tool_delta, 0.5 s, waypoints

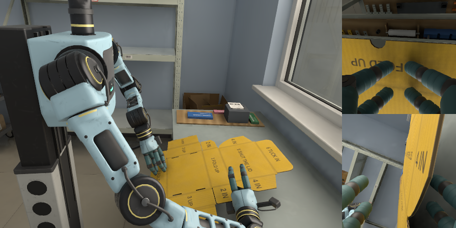R 240 474 605, 12 -7 99, 38 92 2, 70, tips 18 -43 131, 19 43 131, -19 43 131, -19 -43 131. L -27 546 750, 41 88 -25, 9 23 97, 12, tips 18 14 131, 19 -15 131, -19 -15 131, -19 15 131. Base. Camera 1331, 1 38 92, 100 -3 0

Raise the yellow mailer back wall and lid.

R497500515501498500501t500501500i500500500m500500500r500500500 L418503491478466505502t501502500i500500500m500500500r500500500 B500500500
